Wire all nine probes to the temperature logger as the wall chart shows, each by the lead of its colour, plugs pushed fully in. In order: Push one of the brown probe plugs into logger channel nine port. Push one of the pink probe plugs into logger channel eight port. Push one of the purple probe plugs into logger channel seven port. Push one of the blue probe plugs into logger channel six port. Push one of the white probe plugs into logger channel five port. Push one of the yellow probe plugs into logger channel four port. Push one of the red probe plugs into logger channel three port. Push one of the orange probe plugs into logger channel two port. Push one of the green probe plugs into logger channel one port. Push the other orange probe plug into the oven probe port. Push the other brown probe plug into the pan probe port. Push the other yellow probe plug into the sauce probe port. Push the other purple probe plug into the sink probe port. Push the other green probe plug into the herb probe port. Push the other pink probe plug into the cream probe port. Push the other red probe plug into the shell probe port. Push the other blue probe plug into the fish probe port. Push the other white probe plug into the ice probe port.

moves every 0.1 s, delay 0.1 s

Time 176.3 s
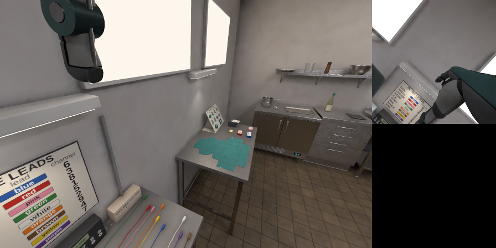C525 R476494275453588512418452531072t515488623i516605624m506544575e561543253 E500525

B501500525
B500500535
B500500545
B500500554
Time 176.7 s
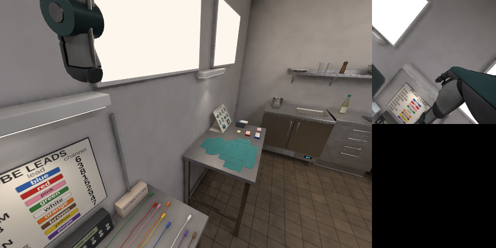C525 R476494275453588512418452531072t515488623i516605624m506544575e561543252 E500525

B500500561
B500500567
B500500573
B500500576
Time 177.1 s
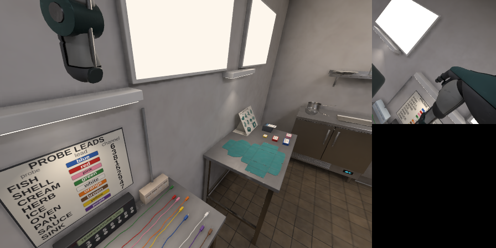C525 R476494275453588511418452531072t515488623i516605624m506544575e561543252 E500525

R500500499 B500500577
B500500577
B500500576
R500499500500500500500 B500500573
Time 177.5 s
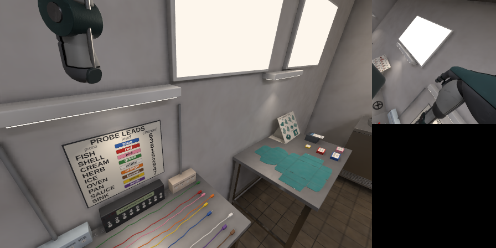C525 R476494274453588511418452531072t515488623i516605624m506544575e561543252 E500525

B500500568
R500500500 B500500561
B500500554
B500500545
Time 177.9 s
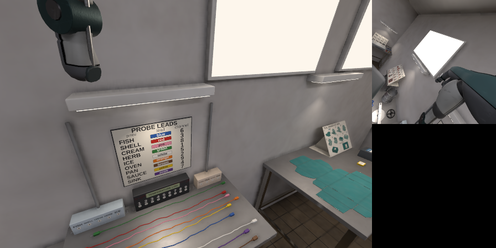C525 R476494274453588511418452531072t515488623i516605624m506544575e561543252 E500525

B500500536
R500500501 B500500526
B500500514
R501500501
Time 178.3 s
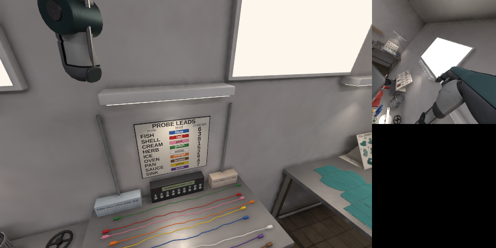C525 R476494275453588511418452531072t515488623i516605624m506544575e561543252 E500525

hold
R500500500500500500500
R500500500
hold
hold
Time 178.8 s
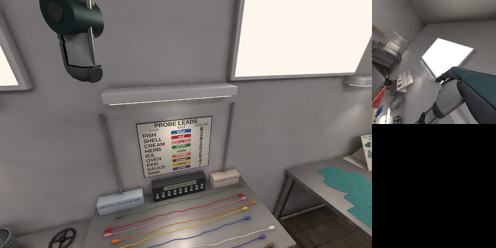C525 R476494275453588512418452531072t515488623i516605624m506544575e561543252 E500525

E500506
E500527
E500555
E500578
E500582
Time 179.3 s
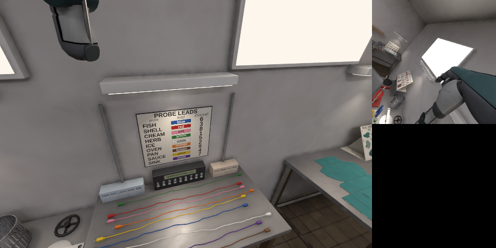C531 R476492275453588512418452531072t515488623i516605624m506544575e561541252 E500530

E500563
hold
hold
hold
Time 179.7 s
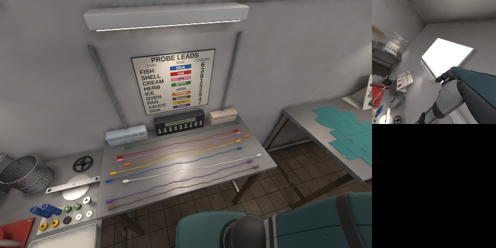C548 R476485278453588512418452531072t515488623i516605624m506544575e561534255 E500547

hold
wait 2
R499501502t500501500i500499500
R494505510501502499500t500512501i500489501
R488511520502505498500t500512501i500488501
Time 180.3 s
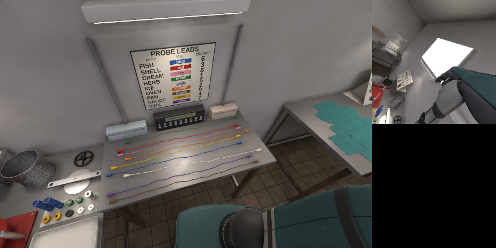C549 R476485278454588512418452531071t515488623i516605624m506544575e561534255 E500548

R483516530503506498500t500514501i500485501
R481519536504507498500t500513500i500486500
R482521541504507497500t500513500i500487500
R484523544505508496500t500512500i500488500
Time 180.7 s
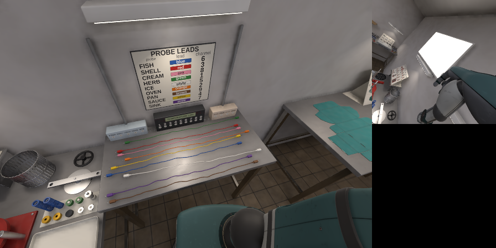C549 R469492290457588519419453536046t515505625i516587625m506544575e560534253 E500548

R488525547505508496500t500512500i500488500
R493526547504508496500t500510500i500494500
R500527547504508496500t500508500i500495500
R504528547504508496500t500501499i500495499m500500499
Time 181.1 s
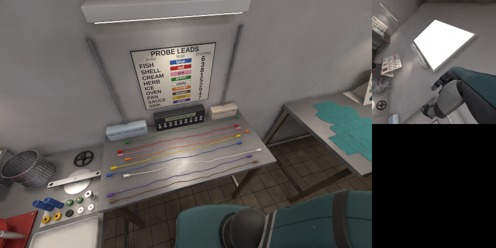C549 R463502309466589529421456543024t515519624i516573625m506544575e557533252 E500548

R507528546504508496500t501513497i501482496m500500497
R510528546504508496500t500506499i500495499m500500499
R514529545504508495500t501517496i502486496m500500498
R516530544503508495500t499495501i499509502m500500502
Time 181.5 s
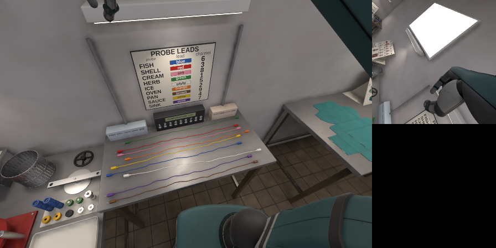C549 R465515329475590537424458550008t516529623i516561623m506544573e555533251 E500548

R518531543503508495500
R521531541503508495500t499490503
R523530539503507495500
R525531538503507495500
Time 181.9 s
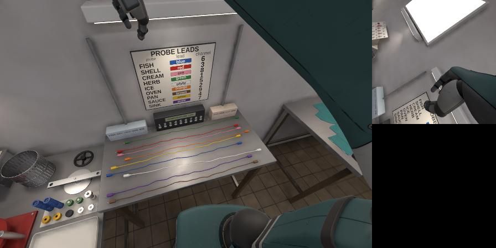C549 R473528347486589543427462557015t515525624i515569625m506544574e553533250 E500548

R527532537502507495500
R529532535502507495500
R530532533502507495500
R532532532501507495500
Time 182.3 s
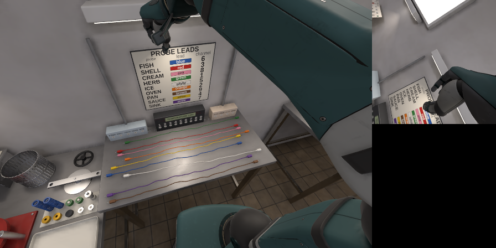C549 R483542363497589546431465563017t515524625i515569625m506544575e550533251 E500548

R534533530501507495500
R535533528501507495500
R536533526501507495500
R537533524501507495500
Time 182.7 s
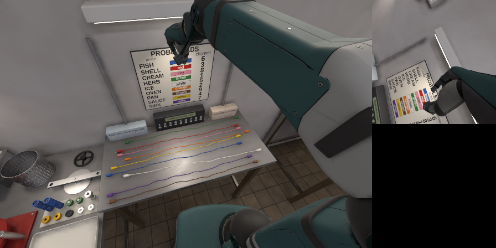C549 R497557376508588547435469569017t515524625i515569625m506544575e548533253 E500548

R538534522501506495500
R539534519501506495500
R540534517500506496500
R540535516500506496500
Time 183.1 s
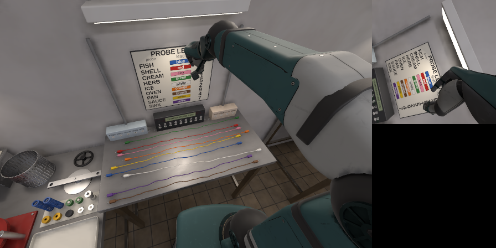C549 R512571385518587547440472575017t515524625i515569625m506544575e546532256 E500548

R541535514500506495500
R541535511499506495500
R542535508499506496500
R542535506500506496500
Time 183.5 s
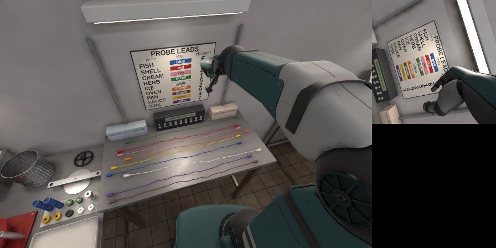C549 R527585391527586544445476580017t515524625i515569625m506544575e545532260 E500548

R542535504500506495500
R542535502499506495500
R541535500499506496500
R541536498499506496500
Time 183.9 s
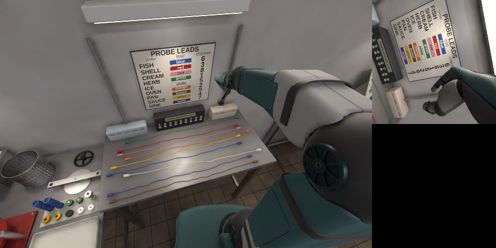C549 R547602393537584540452480585017t515524625i515569625m506544575e545533266 E500548

R541536495498506496500
R541536492498506496500
R540535491499506496500
R540535489498505496500
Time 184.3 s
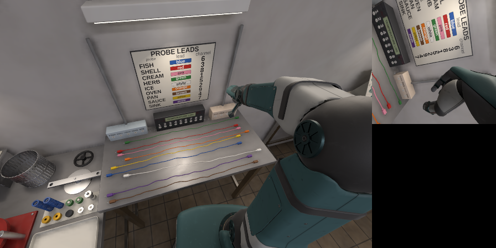C549 R564618391544583535458485590017t515524625i515569625m506544575e546533273 E500548

R539536486498505496500
R538536483498506496500
R537535481498506496500
R536536480498506496500
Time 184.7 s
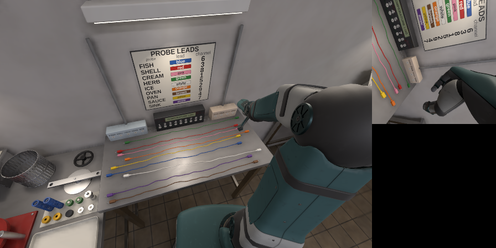C549 R581634386552581528465489593017t515524625i515569625m506544575e550535280 E500548

R535537479498505496500
R534537478497505496500
R531537477497505497500
R530538476497505497500
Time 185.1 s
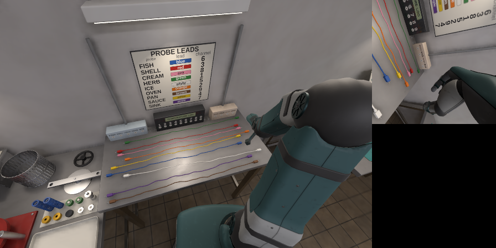C549 R596650377558578521473494596017t515524625i515569625m506544575e556538289 E500548

R529539476497505497500
R527540476497505497500
R523539477498505497500
R519537478498504498500
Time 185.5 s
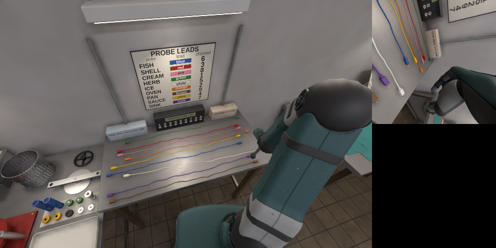C549 R608668366563577513480500598017t515524625i515569625m506544575e566545299 E500548

R513532482499503499500
R507527487500502499500
R503521493
R502515497
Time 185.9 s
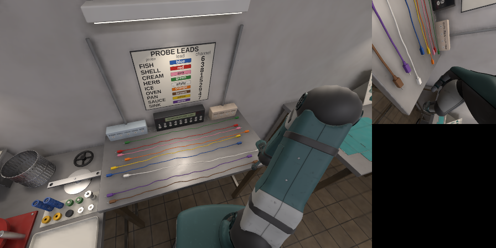C549 R614682359565575509485501599017t515524625i515569625m506544575e575554308 E500548

R501508499
R500502499500500500500
hold
R500500500
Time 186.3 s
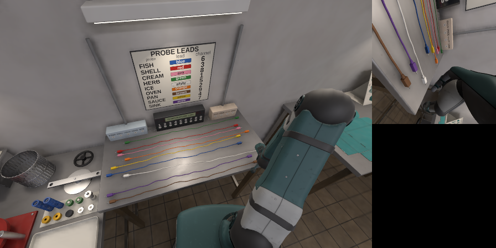C549 R614686358565575509485502599017t515524625i515569625m506544575e577557310 E500548

hold
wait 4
R494507499500499500500
R489515497500498500500
R486520496500498500500
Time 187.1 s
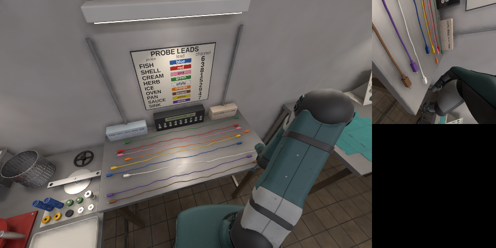C549 R613687358565575509485502599017t515524625i515569625m506544575e578558312 E500548

R485521496500497500500
R485519496500497500500
R487517496500497500500
R490513497
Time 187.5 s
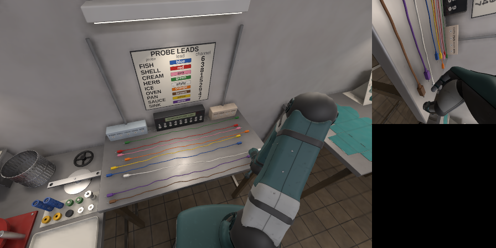C549 R607696356565575511481502598017t515524625i515569625m506544575e579565318 E500548

R492510498500499500500
R495505499500499500500
hold
hold
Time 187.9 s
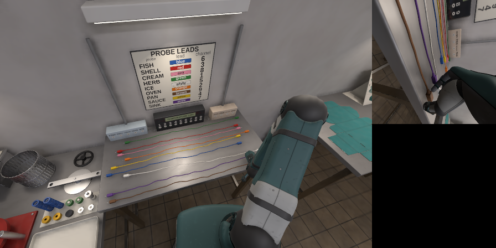C549 R604700355565575513479501598017t514524625i515569625m506544575e579569321 E500548

Rt501508500i501496501
hold
R500502500i501495500
Rt500506500i501492500
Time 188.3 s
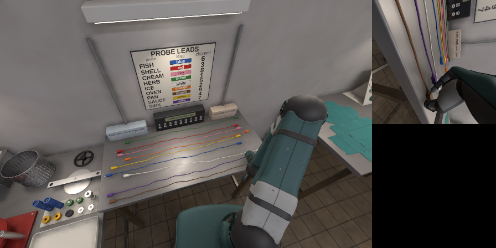C549 R604700355565575513478501598012t515529625i515568626m506544574e579569322 E500548

Rt500506500
Rt500506499i501492499
Rt500506500i501489499
Rt500505500
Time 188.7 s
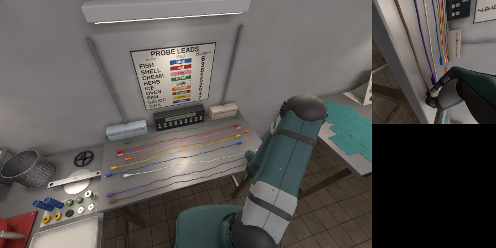C549 R604700356565575514478501598002t515536625i515564627m506544574e579569322 E500548

Rt500500499i501494499
Rt502512495i503483494m500500498
Rt503524489i505472487m500500497
Rt504532484i507465482m500500497
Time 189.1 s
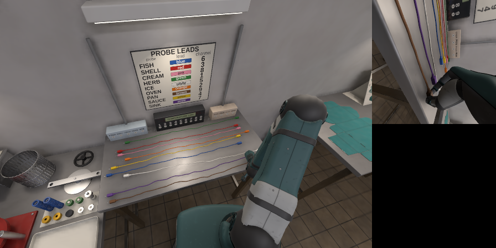C549 R604700356565575514478501598000t515538624i515561626m506544574e579569322 E500548

Rm500500497
Rm500500497
Rm500500497
Rm500500497
hold
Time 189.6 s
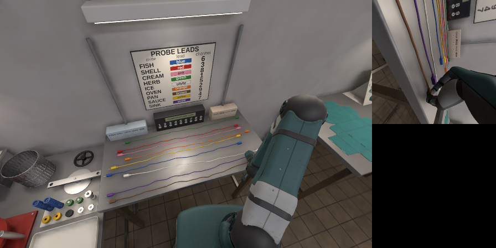C549 R604700356565575514478501598000t515539624i515560626m506544569e579569322 E500548

R501501498m500500497
R501492499
R500481502499499500500m500500497
R497475511497495497500t503524489i505472487m500500497
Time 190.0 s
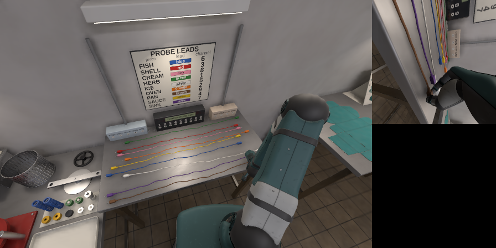C549 R604697355565575513478502598000t515539624i516560626m507544566e578568320 E500548

R495476520495491495500t502517494i503479492
R493478528493488494500t502513495i503483494m500501498
R492479533493486493500t502514495
R491480534493485492500t502516494i503481493
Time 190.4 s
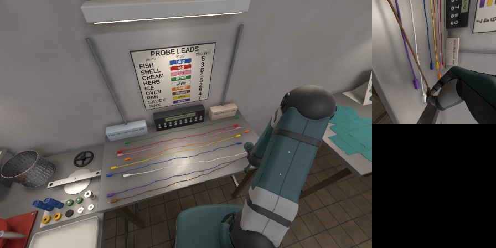C549 R601687365568571517464512593000t515538624i516560626m507545563e571558315 E500548

R490480535493485492500t502520492i503478491
R489480535493485492500t503523490i504475489
R488480534493485492500t503526488i505472487
R486482532493486492500t504529486i506469485
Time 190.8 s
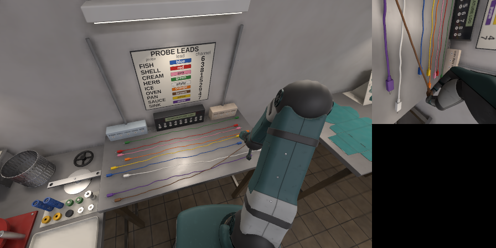C549 R597678381572564526447527580000t515538624i516560626m507545562e565553312 E500548

R485484530494485492500t504531484i506467483
R483486528494485492500
R480488525494485492500
R477491521495485492500
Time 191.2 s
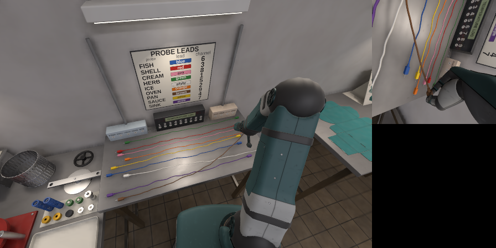C549 R591671394573558537435542563000t515539624i516560626m507545562e560552312 E500548

R475494518495485492500
R472498514495485492500
R469501510495484493500
R467502507496484493500
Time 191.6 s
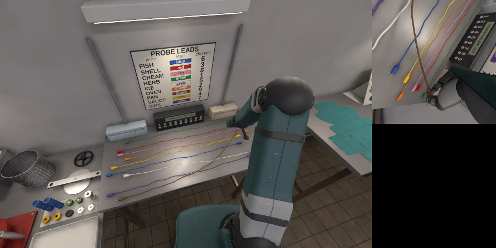C549 R579669401569552550428554543000t515539624i516560626m507545562e555552314 E500548

R465504504496484493500
R465507503496484493500
R466510504496484493500t504527487i506469485
R467513505497483492500t505530485i507466483
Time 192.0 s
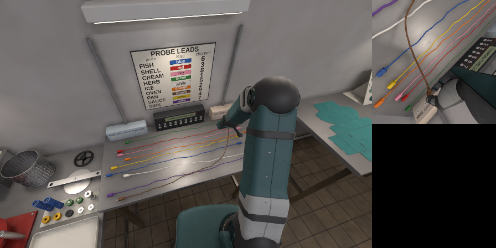C549 R565671404561548563427565521000t515539624i516560626m507545562e549553315 E500548

R469516506497483492500
R472521510497484492500i507467483
R475526513497485492500
R478531518497486493500
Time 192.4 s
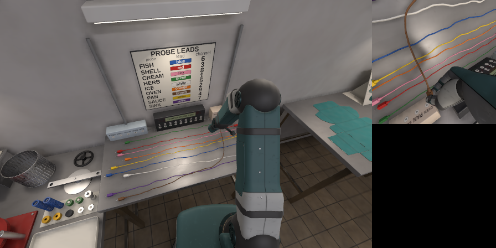C549 R552679408550545574433574500000t516539624i515560626m507545562e544558321 E500548

R480531522497487493500
R484523525498491495500
R488514526499495498500
R492507521
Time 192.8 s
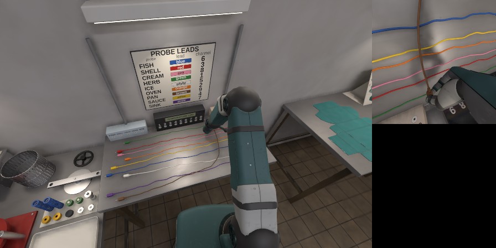C549 R544690418541544580440579487000t516539624i515560626m507545562e541569330 E500548

R494504515500499500500
R496501508t503528487i506469485
Rt502521492i504476490
Rt501513495i503483494m500500499
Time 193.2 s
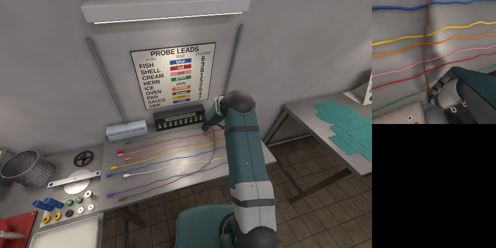C549 R542692424540544581441579486000t516539624i516560626m507545562e539575333 E500548

R500500500
Rt504514495i498482493m499500500
Ri501483494m500500501
hold
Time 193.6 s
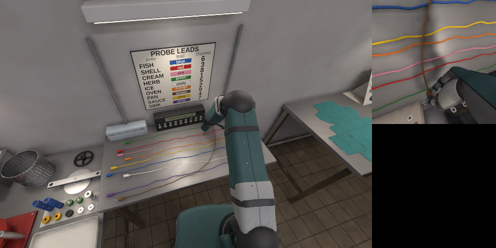C549 R542692424540544581441579486000t515538624i517560626m506545562e539575334 E500548

hold
hold
hold
R498500504
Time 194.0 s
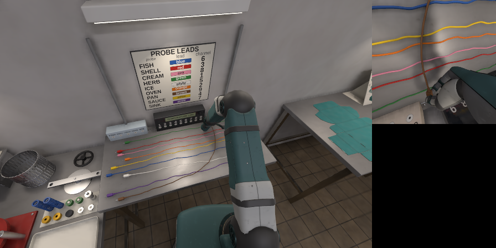C549 R542692424540544581441579486000t516538624i516560626m507545562e539575334 E500548

R495500509
R494501510500500501500
R495500509
R497500505
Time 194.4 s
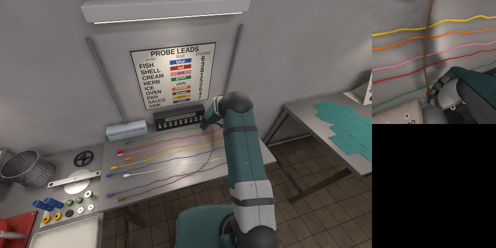C549 R540692427539544581440579486000t517538624i516560626m507545562e539576334 E500548

hold
hold
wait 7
R500500501499499499500
R500500502498498498500
